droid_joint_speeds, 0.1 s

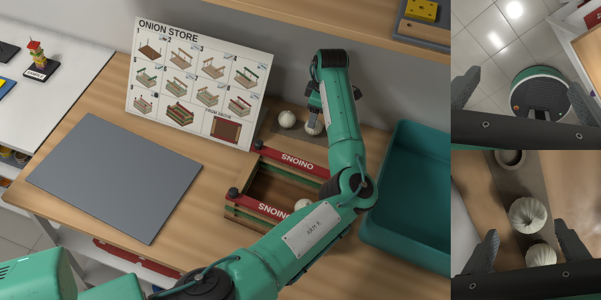R joints 56 72 -41 56 -108 98 116, 529 -782 83, -1 0 -100, -67 75 1, 70. L joints 100 42 -89 88 97 -98 47, 646 251 211, 0 0 -100, 0 -100 0, 110. Torso joints 617. Base. Camera -114 -180 1060, 52 -25 -81, -40 -91 2

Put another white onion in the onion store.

[-0.26, 0.07, 0.00, 0.06, 0.14, -0.21, 0.02, 0.37, 0.00, 0.00, 0.00, 0.00, 0.00, 0.00, 0.00, 0.00, 0.000, 0.000, 0.000, 0.00]
